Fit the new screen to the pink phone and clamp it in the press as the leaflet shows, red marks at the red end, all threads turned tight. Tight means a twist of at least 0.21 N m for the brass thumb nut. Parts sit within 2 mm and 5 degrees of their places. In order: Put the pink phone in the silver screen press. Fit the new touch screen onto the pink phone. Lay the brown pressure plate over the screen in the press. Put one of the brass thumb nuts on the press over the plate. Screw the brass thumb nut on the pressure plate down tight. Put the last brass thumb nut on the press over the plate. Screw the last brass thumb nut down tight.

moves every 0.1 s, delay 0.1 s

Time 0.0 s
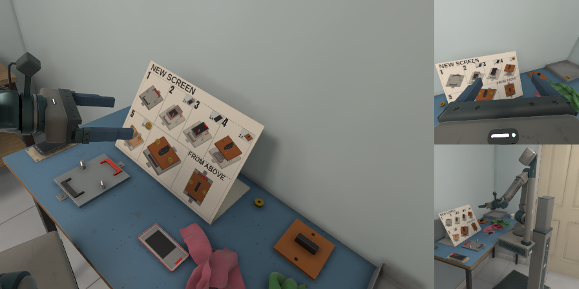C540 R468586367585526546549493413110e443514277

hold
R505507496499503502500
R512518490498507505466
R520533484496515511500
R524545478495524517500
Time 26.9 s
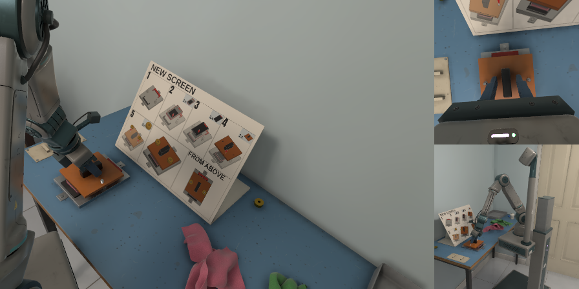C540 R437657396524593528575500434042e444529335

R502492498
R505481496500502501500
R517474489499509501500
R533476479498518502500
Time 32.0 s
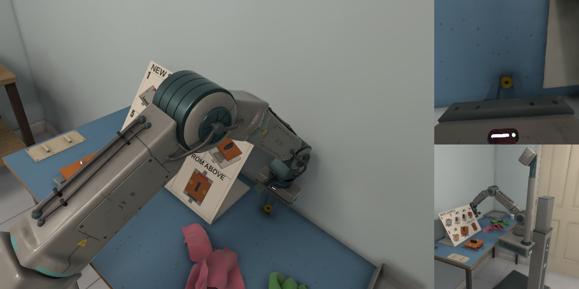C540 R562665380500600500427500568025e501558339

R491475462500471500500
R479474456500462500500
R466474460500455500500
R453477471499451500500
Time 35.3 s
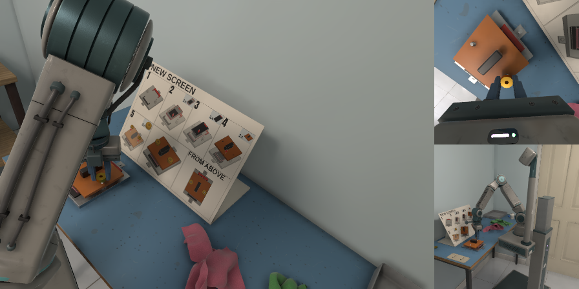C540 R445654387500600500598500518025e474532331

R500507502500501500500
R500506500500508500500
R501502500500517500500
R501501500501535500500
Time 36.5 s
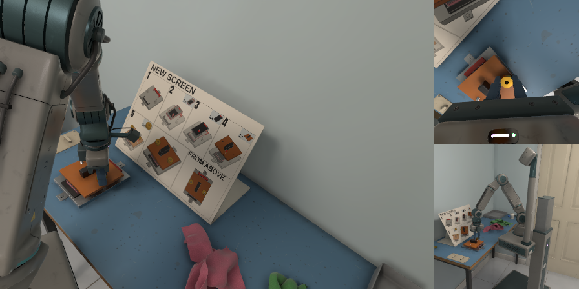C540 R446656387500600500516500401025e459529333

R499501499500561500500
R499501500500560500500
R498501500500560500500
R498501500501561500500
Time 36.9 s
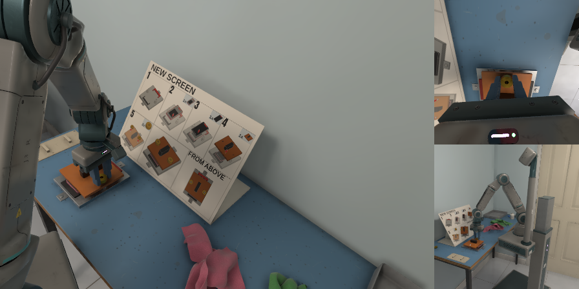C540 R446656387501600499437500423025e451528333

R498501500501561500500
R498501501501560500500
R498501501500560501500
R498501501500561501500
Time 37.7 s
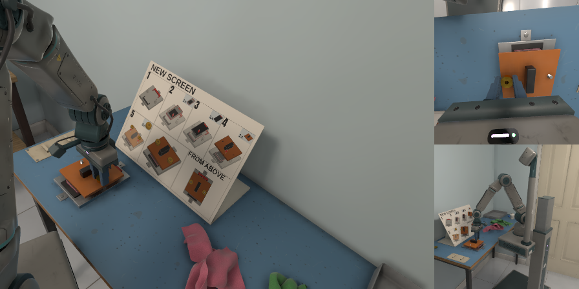C540 R445656386500600499431501572025e437528333

R498501502501561500500
R498501502501560500500
R499501502500560501500
R499501502500560501500
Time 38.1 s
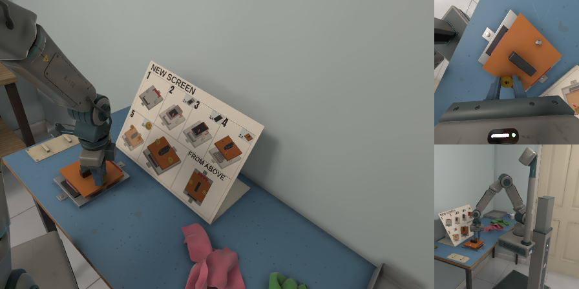C540 R445656387500600499508501600025e430529333

R499501502500561500500
R499501502500561500500e476507503
R499501501500560500500
R499501501500560500500
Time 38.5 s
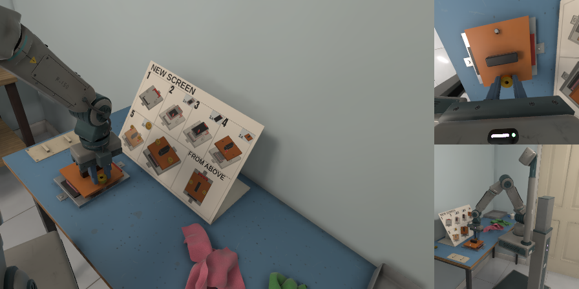C540 R446656387500600500580500560025e422531334

R499502501500560500500
R499502500500561500500
R499502500500557500500
R498501500500537500500
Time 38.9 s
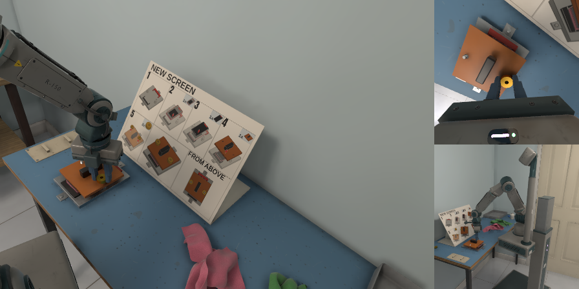C540 R446656388500600500598500481025e413534335

R498501500500515501500
hold
hold
R498501500500475500511
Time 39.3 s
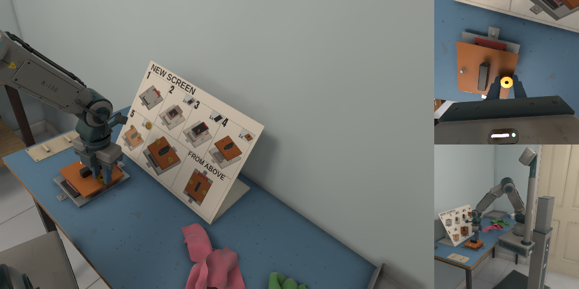C540 R446656388501600500591500459025e409536335

R498501500500450500500e518492498
R498501499500435501500
R500500499500434501500
R501499499501435500500
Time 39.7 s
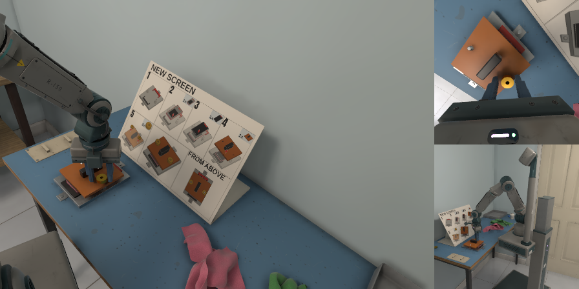C540 R446656387500600500597500524036e415533334

R501499499501436500500
R501499499500436500500
R501499499500435500500
R500499500500435500500
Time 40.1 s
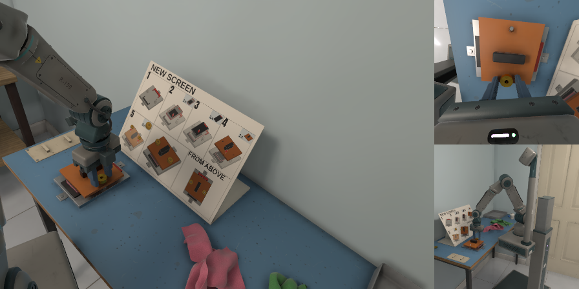C540 R446656387500600500542500591036e425530334

R500500499500436500500
R500500500500436500500
R500500500500436500500
R500500500500436500500e515498499
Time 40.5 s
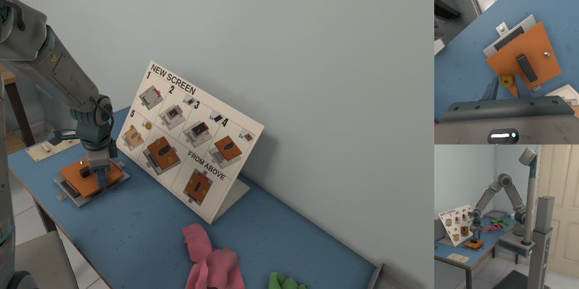C540 R446656387500600500455500589036e434528333

R500500500500436500500
R500500500500435499500
R501500499500435499500
R500500499500436500500
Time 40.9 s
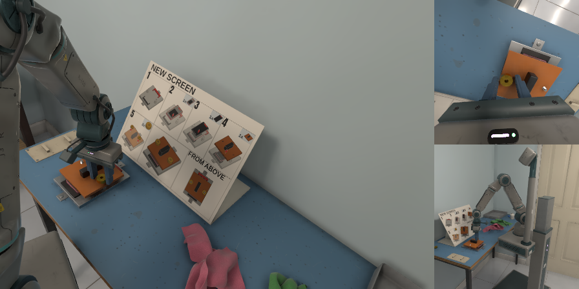C540 R446656387500600500402501520036e441528333

R500500500500436500500
R500500500500436500500
R500500500500436500500
R500500500499436500500
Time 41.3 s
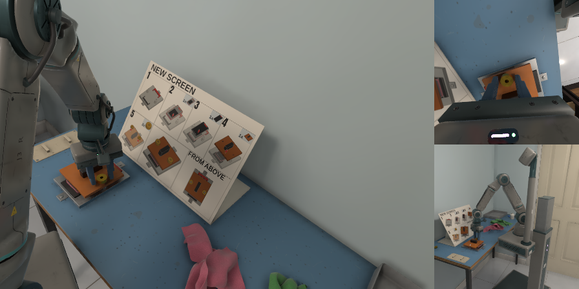C540 R446656387500600500423500436036e448528333

R500500500500435499500
R500500500500435499500
R500500499500444500500
R501500500500486500500e502500500
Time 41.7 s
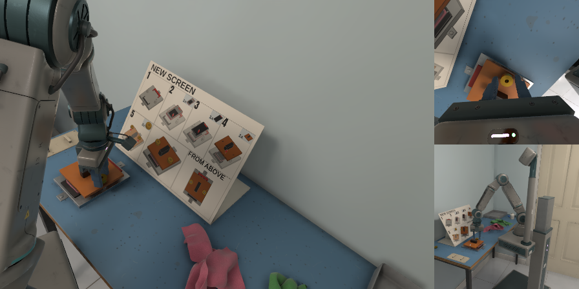C540 R446656387501600500502500400036e456528333

R500500500500532500483
R499499500500559500500
R500500500500565501500
R500500500501565500500
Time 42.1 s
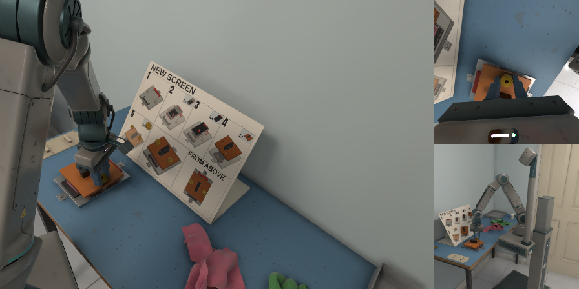C540 R446656387501600499462500407027e454528333

R500500501501565500500
R500500501500565500500
R500500501500565500490
R500500501500564500500e479500501
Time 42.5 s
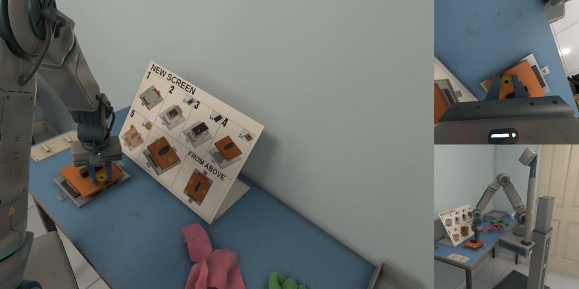C540 R446656387500600499404500473027e447528333

R500500501501564500500
R500500501501565500500
R500500501501565500500
R500500501500564500500
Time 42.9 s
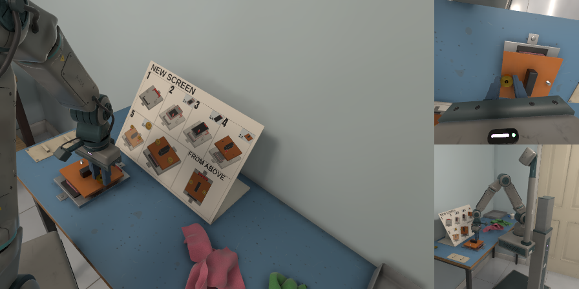C540 R446656387500600499419501558027e439528333

R500500501500564500500
R500500501501565500500
R500500501501565500500
R501500500500565500500e477504501
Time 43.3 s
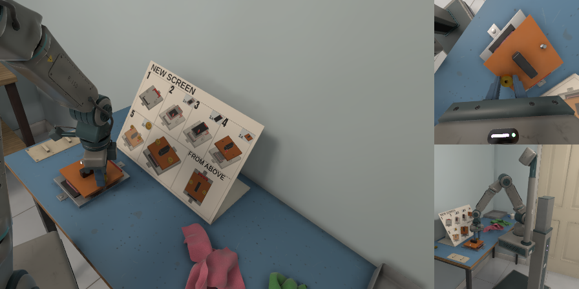C540 R446656387500600499495501600027e432529334

R501500500500564501500
R501500500500564500500
R501500500500564500500
R500500500500565500500
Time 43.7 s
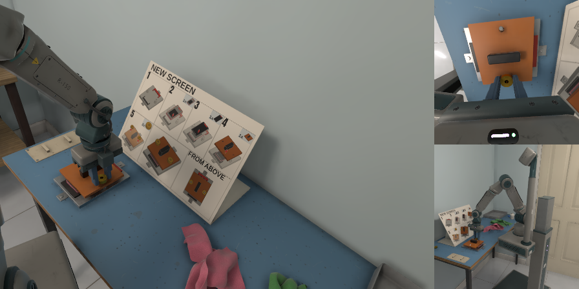C540 R446656387499600500575501566027e423531334

R500500500500565500500
R500500500499564500500e471512503
R500500500499560500500
R500500500500540500500
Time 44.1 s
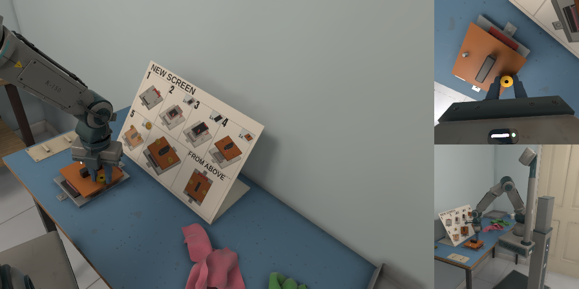C540 R446656387500600500599500483027e414534334

hold
hold
hold
R500500500500475500510
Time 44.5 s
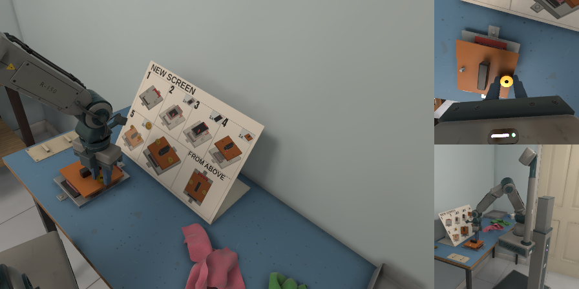C540 R446656387500600500591500459027e409536335

R500500500500450500500
R501500500500436500500
R501500500500436500500
R500500500500436500500
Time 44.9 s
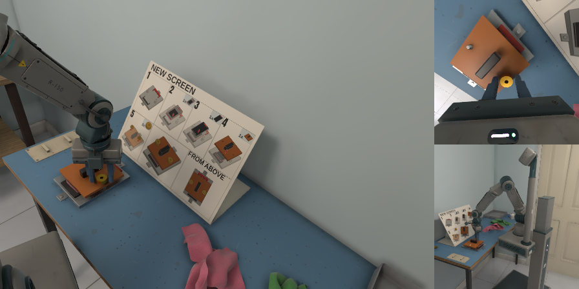C540 R446656387500600500597500524037e416533334

R500499499501435500500
R500499499501435500500
R500499499500436500500
R500500501500436500500
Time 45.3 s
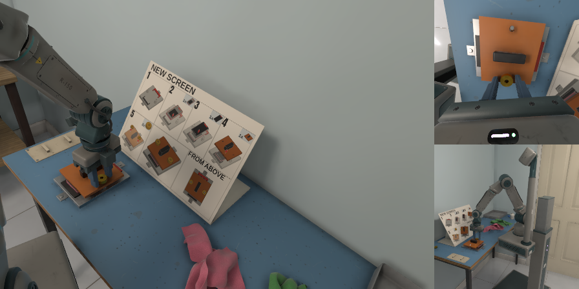C540 R446656387500600500542500591037e425530334

R500500500500436500500
R500500500500436500500
R500500500500436500500
R500500500500435500500
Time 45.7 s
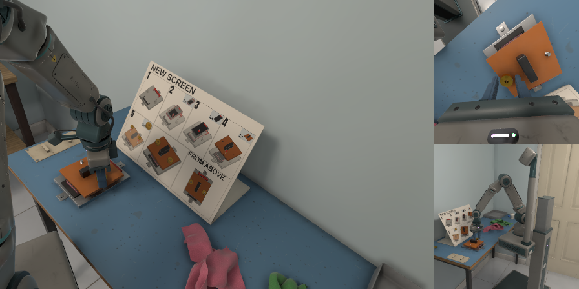C540 R446656387500600499455500589037e434528334

R500500499500435500500e515498499
R500500499500436500500
R500500500500436500500
R501500500500436500500
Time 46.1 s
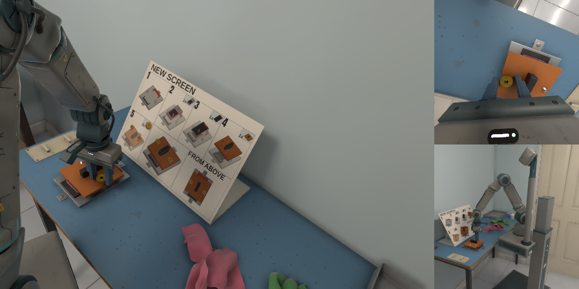C540 R446657387500600499402500520037e440528333

R501499500500436500500
R500500500500436500500
R500500500500435499500
R500500499500435500500
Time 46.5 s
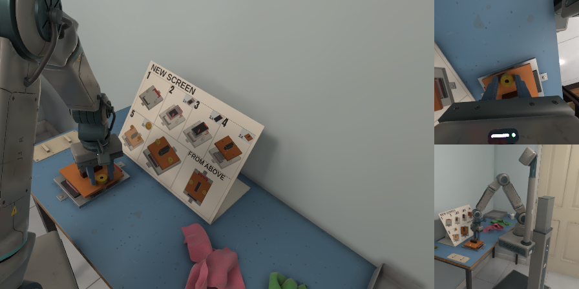C540 R446656387500600499423500436037e448528333

R500500499500436500500
R500500500500436500500
R500500500500444500500
R500500500500486500500
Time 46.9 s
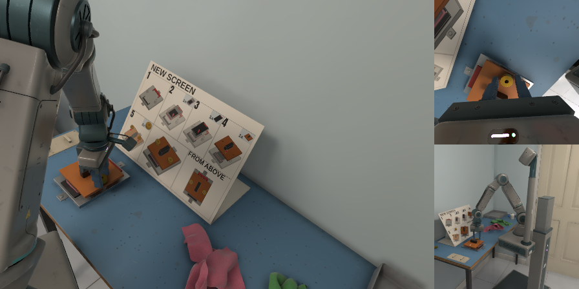C540 R446656387500600500502500400037e456528333

R500500500500532500483e486498500
R499500500500559500500
R499499500501564500500
R500499501501565500500
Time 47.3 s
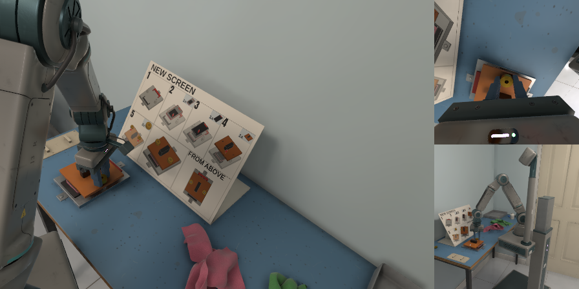C540 R446657387500600499462500408027e454528333

R500499501500565500500
R500499501500565500500
R500499501501565500490
R500499501501565500500
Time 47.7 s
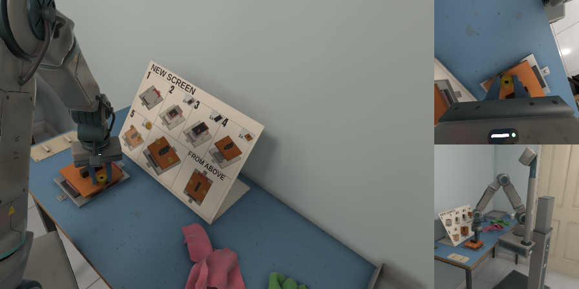C540 R446657387501600499404500473027e446528333

R500499501501564500500
R500499501500564500500e480501501
R500499501500565500500
R500499501501565500500
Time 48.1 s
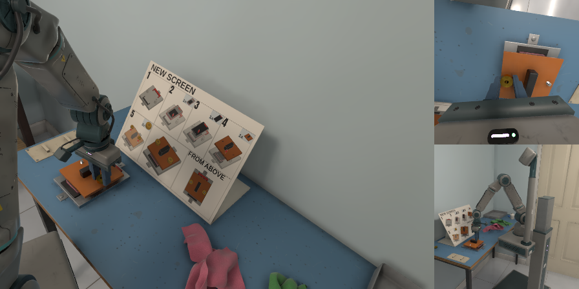C540 R446657387500600499419501558027e439528333

R501499501501565500500
R501500501501564500500
R501500501500564500500
R501500500500565500500e477504502
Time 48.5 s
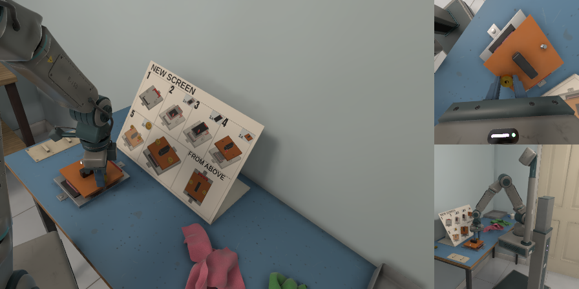C540 R446657387500600499495501600027e432529334

R501500500500565500500
R501500500500565500500
R501500500500564500500
R501500500500564500500
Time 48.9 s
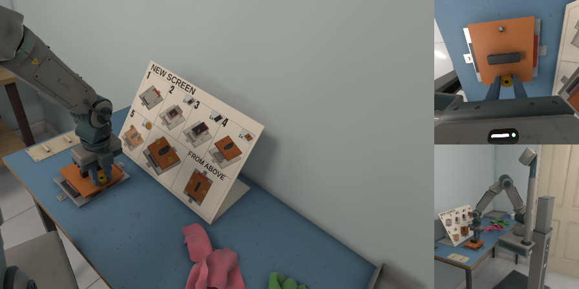C540 R446657387500600500575500566027e423531334

R501500500500564500500
R501500500500565500500e472512502
R500500500500561500500
R500500500500540500500
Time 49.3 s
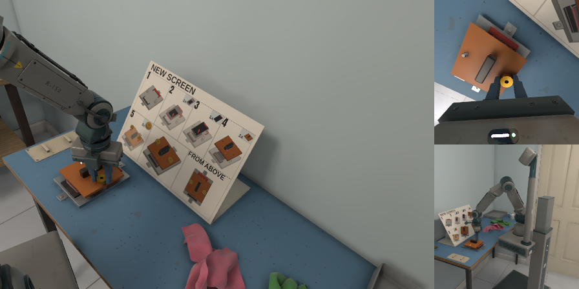C540 R446657387500600500598500482027e413534335

hold
hold
hold
R500500500500475500510
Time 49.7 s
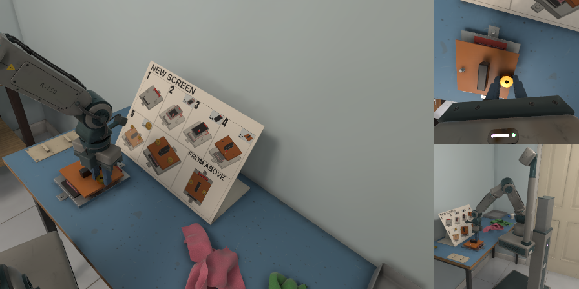C540 R446657387500600500591500459027e409536335

R500500500500450500500
R501499500500436500500
R500499499500436500500
R500500499500436500500
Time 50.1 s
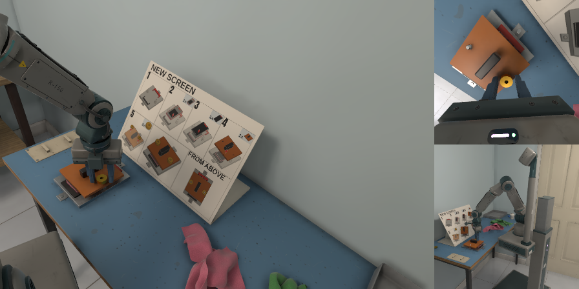C540 R446657387500600500597500524037e416533335

R500500499500436500500
R501500500501435500500
R500499500500435500500
R500499500500436500500
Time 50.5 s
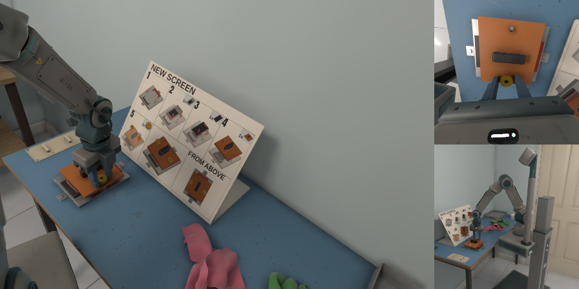C540 R446657387500600500542500591037e425530334

R500500500500436500500
R500500499500436500500
R500500500500435500500
R500500500500435500500
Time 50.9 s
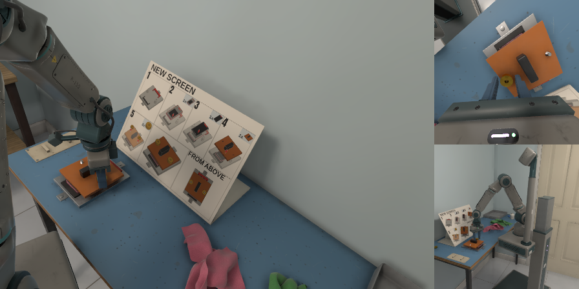C540 R446657387500600499455500589037e434529334

R500500500500436500500e515499500
R500500499500436500500
R500500500500436500500
R501500500500436500500
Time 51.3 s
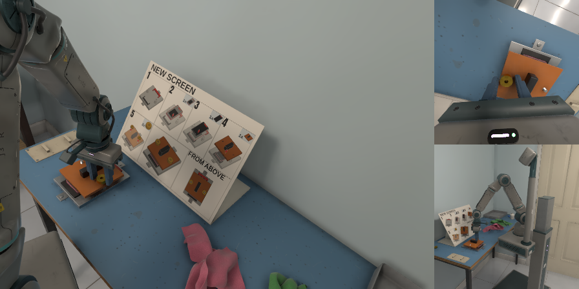C540 R446657387500600499402500520037e440528334

R501499500500436500500
R500499499500436499500
R500500500500436499500
R500501500500435500500
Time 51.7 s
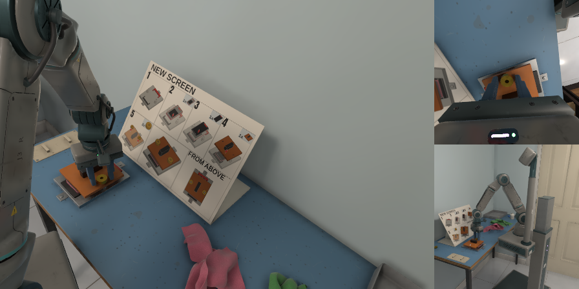C540 R446657387501600500423500436037e448528333

R500500500500435500500
R500500499500436500500
R499500500500444500500
R500500500500486500500
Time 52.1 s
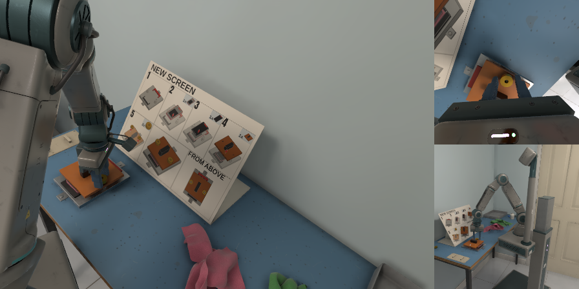C540 R446657387500600500502500400037e456529333

R500500500500532500483e486498501
R500500500500559500500
R499500500500564500500
R500500500500565500500
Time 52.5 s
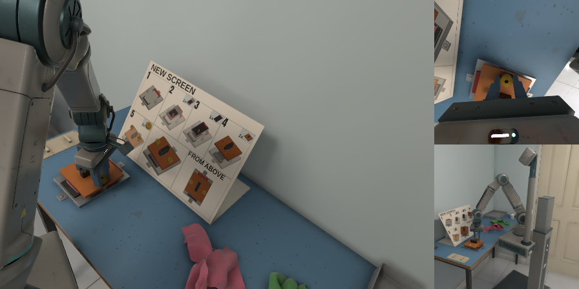C540 R446657387501600500462500408026e454528333

R500500500500565500500
R500500500500565500490
R500500500501565500500
R500500500501564500500
